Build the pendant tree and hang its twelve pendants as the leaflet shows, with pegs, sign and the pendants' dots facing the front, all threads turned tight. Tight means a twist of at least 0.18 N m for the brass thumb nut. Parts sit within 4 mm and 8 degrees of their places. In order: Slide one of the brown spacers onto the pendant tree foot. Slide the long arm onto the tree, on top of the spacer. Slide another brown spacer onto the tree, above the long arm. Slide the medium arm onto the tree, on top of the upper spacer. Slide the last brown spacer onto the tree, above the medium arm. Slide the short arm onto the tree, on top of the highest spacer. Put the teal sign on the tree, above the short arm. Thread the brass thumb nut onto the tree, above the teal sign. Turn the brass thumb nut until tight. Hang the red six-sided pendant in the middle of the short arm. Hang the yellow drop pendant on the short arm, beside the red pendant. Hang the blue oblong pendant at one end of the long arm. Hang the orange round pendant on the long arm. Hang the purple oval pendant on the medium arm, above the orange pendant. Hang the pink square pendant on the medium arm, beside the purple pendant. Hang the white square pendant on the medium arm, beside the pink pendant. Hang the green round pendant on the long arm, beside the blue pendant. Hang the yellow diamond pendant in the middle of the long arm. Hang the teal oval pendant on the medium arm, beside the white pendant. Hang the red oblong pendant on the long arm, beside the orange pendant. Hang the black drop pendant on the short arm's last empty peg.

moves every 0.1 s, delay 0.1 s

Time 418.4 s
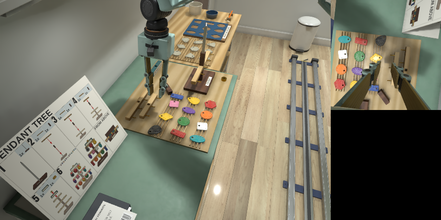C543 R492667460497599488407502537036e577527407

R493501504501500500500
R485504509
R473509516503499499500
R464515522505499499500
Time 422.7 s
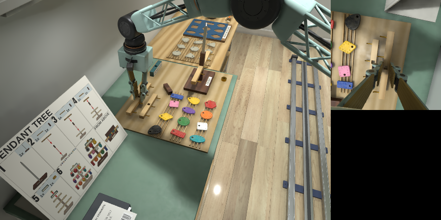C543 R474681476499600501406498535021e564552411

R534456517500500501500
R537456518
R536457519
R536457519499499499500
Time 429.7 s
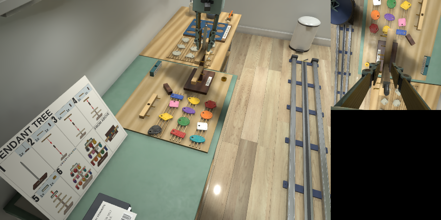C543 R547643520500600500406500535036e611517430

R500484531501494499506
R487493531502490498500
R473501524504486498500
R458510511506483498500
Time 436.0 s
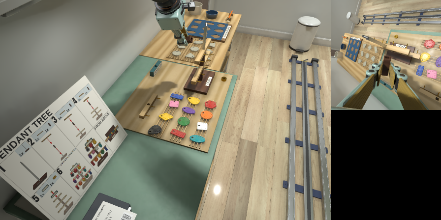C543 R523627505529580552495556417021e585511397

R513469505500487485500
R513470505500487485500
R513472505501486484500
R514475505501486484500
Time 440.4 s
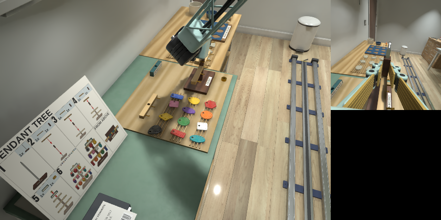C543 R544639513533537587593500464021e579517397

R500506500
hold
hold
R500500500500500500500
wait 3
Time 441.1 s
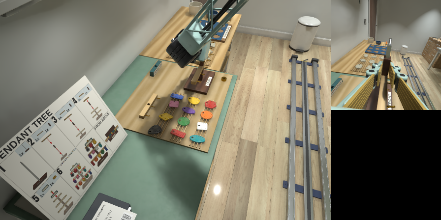C543 R544640513533537587594500465021e579518397

R500500500500500500515
hold
hold
R500500500
hold
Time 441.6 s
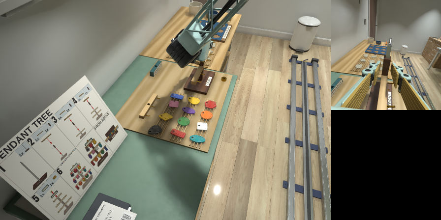C543 R544640513533537587594500465036e579518397

hold
R499499496
R497498491499500500500
R493494481498500501500
R488490474496500502500
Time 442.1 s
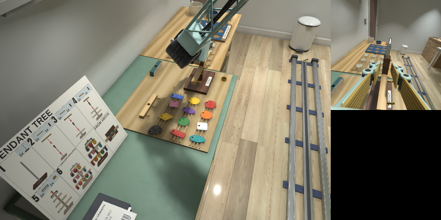C543 R543640509533538586594500465036e578516395

R482489470491500503500
R477493471487500504500
R472499475483501506500
R466506478481501507500
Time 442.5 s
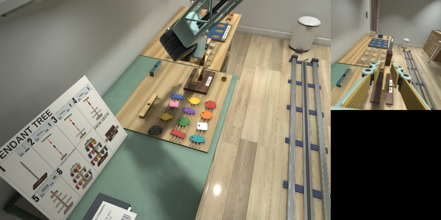C543 R535637498530552580594500465036e581509387

R460512480480500508500
R457518481479499508500
R456524482479499508500
R456528483480499508500
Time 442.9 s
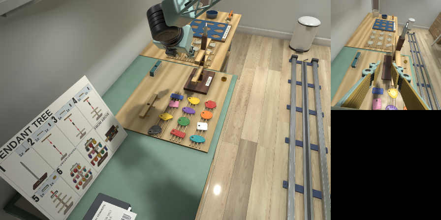C543 R518643489525574562593499464036e579511388

R457533483480499509500
R458536484480499509500
R460538486480499509500
R461540486480499509500
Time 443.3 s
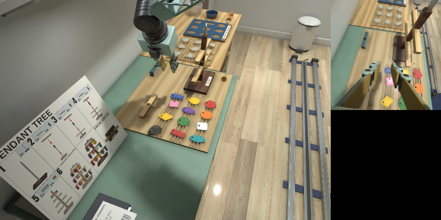C543 R501657483517590540593498464036e573522394

R465540487479500510500
R470539490480500510500
R476536492481499510500
R481532494482499509500
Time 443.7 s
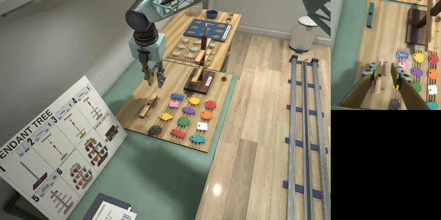C543 R488672478508599515593498464036e569536405

R488524497485500508500
R494516500490500506500
R499507500495500504500
hold
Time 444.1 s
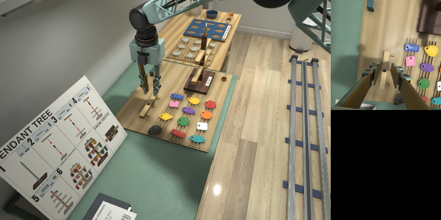C543 R485679477501600501593499464036e569543412

hold
hold
hold
hold
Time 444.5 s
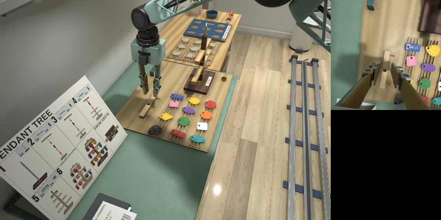C543 R485679477500600500594500465036e569543412

R500505500
R500512500
R500521501
R500526501
R500525501
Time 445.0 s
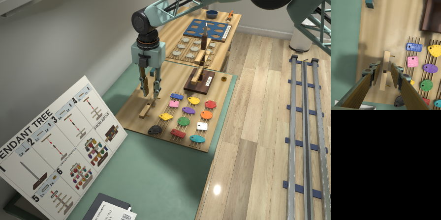C543 R485685477501600500594500465036e568547414

R500522500
R500513500500500501500
R500507500
hold
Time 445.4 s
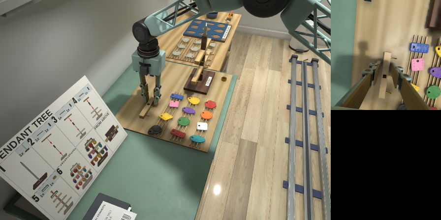C543 R485693477500600500594500465036e567550415

hold
hold
hold
R500501500500500500478
hold
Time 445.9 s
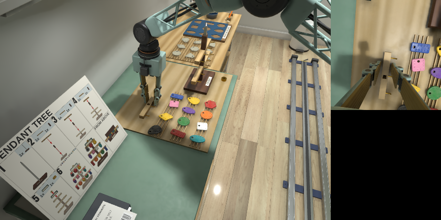C543 R485693477500600500594500465036e567550415

hold
hold
hold
hold
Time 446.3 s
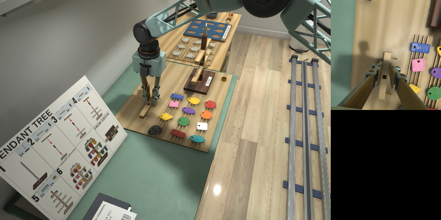C543 R485693477500600500594500465021e567550415

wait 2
R500496500500500500490
R500491500
R502480501
R505470504
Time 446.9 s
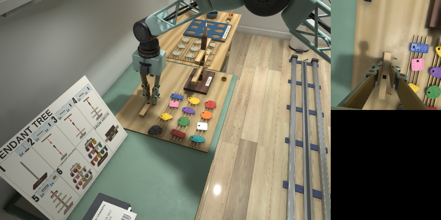C543 R485690477500600500594500465021e568548414

R512459510500499500500
R519455516
R524454521
R526456524
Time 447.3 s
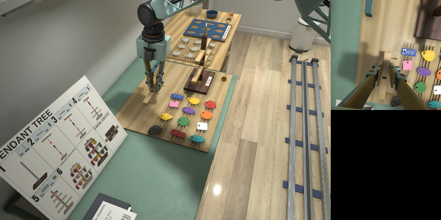C543 R492672483499600501594501465021e576537414

R527457526
R527457527
R527457527
R526458527500500500500
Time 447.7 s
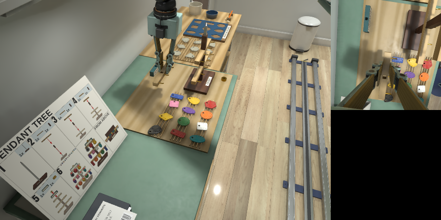C543 R503654494499600500594501465021e585528418

R526457527
R525456527
R526456528
R527458527
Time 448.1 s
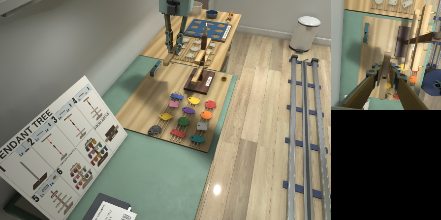C543 R514636505498600500594502466021e594523421

R528458527
R528458526
R531459525
R533461524
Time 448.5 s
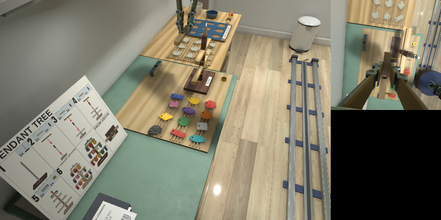C543 R526619515498600500594502466021e602519425

R538465522
R540470520500500498500
R540481516
R535492512
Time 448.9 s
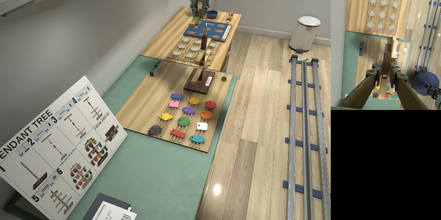C543 R542606524499600500594501466021e612515427

R524501507
R513504503
R504504501500500498500
R501503500
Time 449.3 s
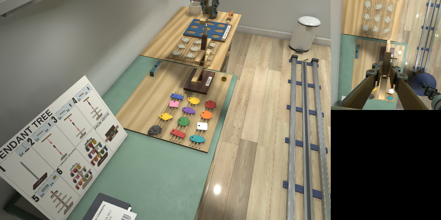C543 R549607525500600500594500466021e615513428

hold
hold
R500502500
R500504500
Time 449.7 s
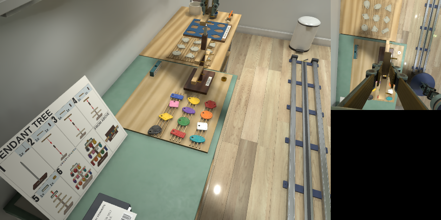C543 R549608525501600500594499466021e615513428

R500507500500501501500
R500510499
R500512499
R500513499
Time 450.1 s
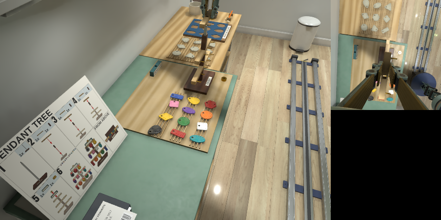C543 R549611525500600500594500465021e615513428

R500512500
R500512500
R500510500
R500510500
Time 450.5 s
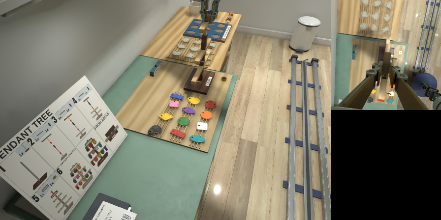C543 R549616525500600500594500465021e614514429

R500514500
R500520500
R500522500
R500518500
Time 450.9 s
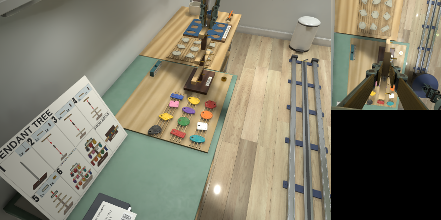C543 R549624525500600500594500465021e614515429

R499512500501499500500
R499507500
hold
hold
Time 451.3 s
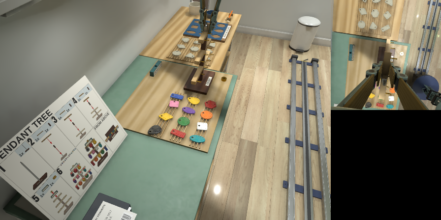C543 R549627525500600501594500466021e614515429

R500500500
hold
hold
hold
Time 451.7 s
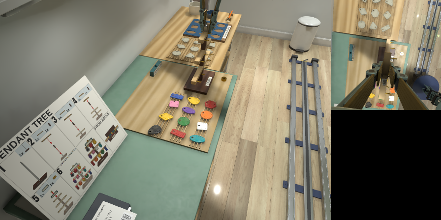C543 R549627525500600501594500466021e614515429

R500500500500500500515
hold
hold
hold
